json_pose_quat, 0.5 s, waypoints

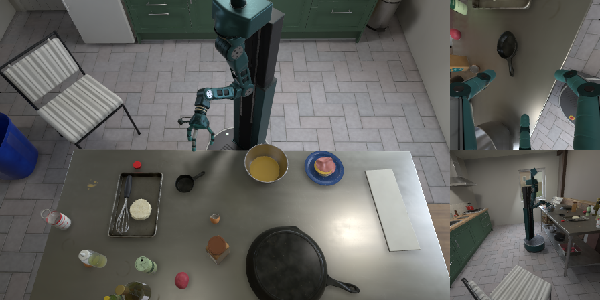R 393 64 1014, 48 31 -83, -74 -37 -56, 115, tips 0 -65 153, 57 33 153, -57 33 153. Base. Camera 820 690 2306, -33 -34 -88, -68 73 -2
{"arm": {"position": [0.393, 0.064, 1.014], "rotation": [0.266, -0.817, 0.495, -0.130], "gripper": 0.115, "thumb": [0.000, -0.065, 0.153], "index": [0.057, 0.033, 0.153], "middle": [-0.057, 0.033, 0.153]}, "base": [0.000, 0.000, 0.000]}

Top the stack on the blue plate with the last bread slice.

{"arm": {"position": [0.392, 0.064, 1.014], "rotation": [0.267, -0.815, 0.497, -0.134], "middle": [-0.058, 0.033, 0.153]}, "base": [0.080, 0.006, 0.153]}
